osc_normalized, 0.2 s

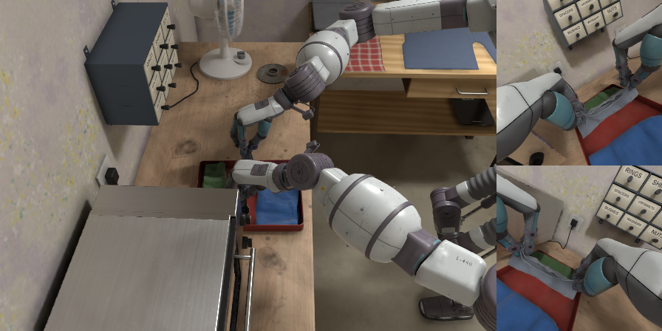R 827 93 948, 27 19 -94, 94 16 30, 0, tips 22 46 154, 33 62 155, 7 60 154. L 814 256 949, 26 -17 -95, -95 14 -29, 0, tips 22 -48 154, 33 -63 155, 6 -61 154. Base. Camera 700 985 1855, 9 -67 -74, -100 -9 -4

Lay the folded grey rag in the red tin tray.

[0.066, -0.006, -0.078, 0.000, 0.019, 0.005, 1.00, 0.000, 0.000, 0.000, 0.000, 0.000, 0.000, 0.000, 0.000, 0.000, 0.062, -0.004, -0.077, 0.013, 0.009, -0.016, 1.00, 0.000, 0.000, 0.000, 0.000, 0.000, 0.000, 0.000, 0.000, 0.000, 0.000, 0.000, 0.000]
